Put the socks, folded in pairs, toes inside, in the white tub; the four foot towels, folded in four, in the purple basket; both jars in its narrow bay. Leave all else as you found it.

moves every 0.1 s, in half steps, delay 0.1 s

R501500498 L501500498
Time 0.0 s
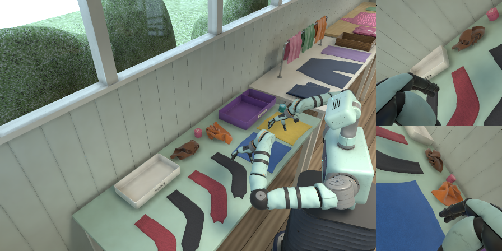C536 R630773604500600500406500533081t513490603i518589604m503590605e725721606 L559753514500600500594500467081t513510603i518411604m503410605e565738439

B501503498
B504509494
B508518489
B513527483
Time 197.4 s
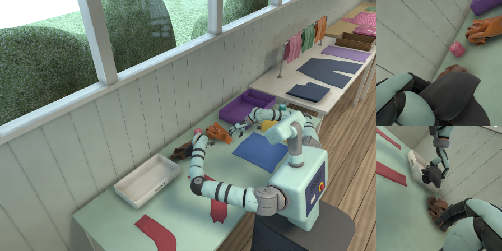C536 R563782602472596497405472489049t513508605i517570605m503570605e669758603 L498784572497600509534509406027t512480604i518441605m504441606e502754474

B503509500
B503509500
B503509500
B503510500
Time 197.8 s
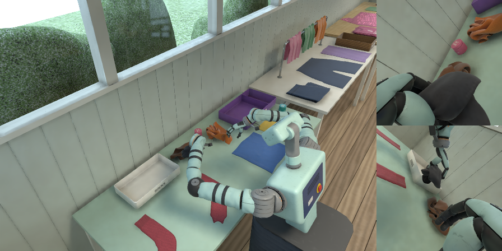C536 R560782600473596497404472489049t513508605i517570605m503570605e666758601 L495784570497600509534509406027t512480604i518441605m504441606e498754472

B503510500
B503509499
B503508499
B503507500
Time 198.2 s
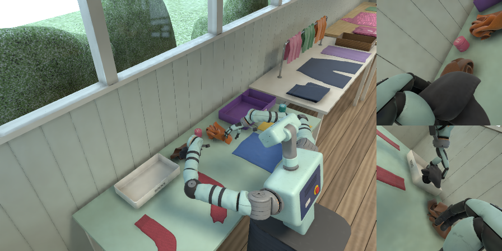C536 R556782597473596497404472489049t513508605i517570605m503570605e662758598 L491784568497600509534509406027t512480604i518441605m504441606e494754470

B502507500
B502506500
B502504500
B501503500
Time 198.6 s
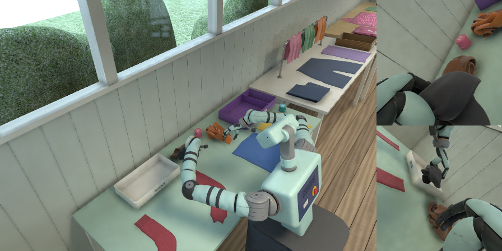C536 R553782596472596497404472489049t513508605i517570605m503570605e660758597 L488784567497600509534509406027t512480604i518441605m504441606e492754468

hold
hold
B501502500
B502505500
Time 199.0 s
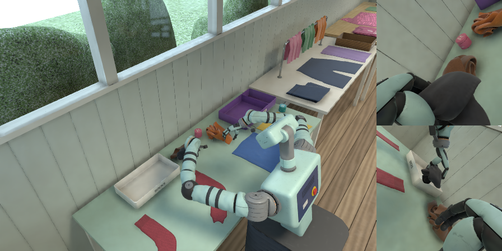C536 R553782596472596497405472489049t513508605i517570605m503570605e659758596 L488784566497600509534509406027t512480604i518441605m504441606e491754468

B502506500
B502507500
B503508499
B503509499
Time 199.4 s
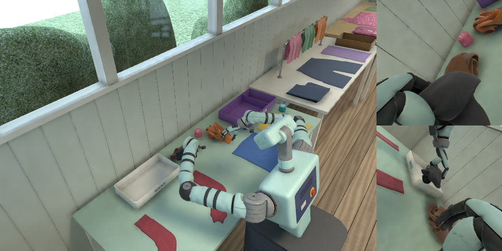C536 R550782594472596497404472490049t513508605i517570605m503570605e656758595 L485784565497600509534509406027t512480604i518441605m504441606e488754466

B503508500
B502507500
B502505500
B501503500
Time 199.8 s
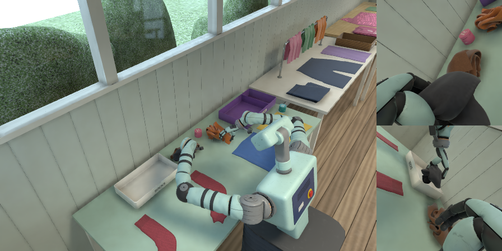C536 R547782592473596497404472490049t513508605i517570605m503570605e653758593 L482784563497600509534509406027t512480604i518441605m504441606e485754465

hold
hold
hold
hold
L477500490505496503500
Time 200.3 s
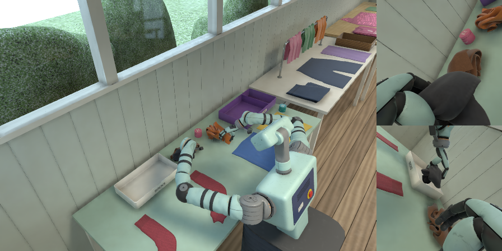C536 R547782592472596497404472490049t513508605i517570605m503570605e653758593 L482784563497600509534509406027t512480604i518441605m504441606e484754464

L452500482509492504500
L445500481511492503500
L444500482509492504500
L444500482507492504500
